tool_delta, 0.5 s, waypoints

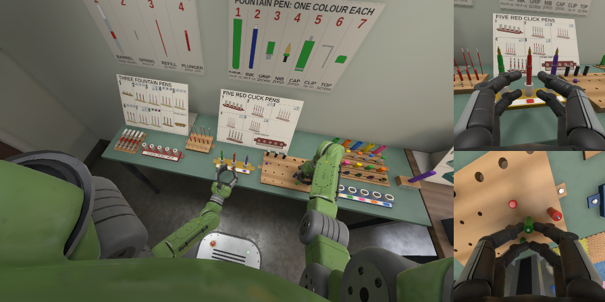R 386 803 326, 0 100 0, 82 0 -57, 10, tips 18 -14 146, 18 12 146, -18 6 144, -18 -7 143. L 13 775 364, 36 2 93, 93 0 -36, 25, tips 18 20 147, 18 -21 146, -18 -20 146, -18 21 147. Base. Camera 839, 0 85 52, 100 0 0

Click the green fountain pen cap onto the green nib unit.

R500500492500500500490t500509496i500488495m500495497r500506497 L500500500500500500499t500500500i500500500m500500500r500500500 B500500500
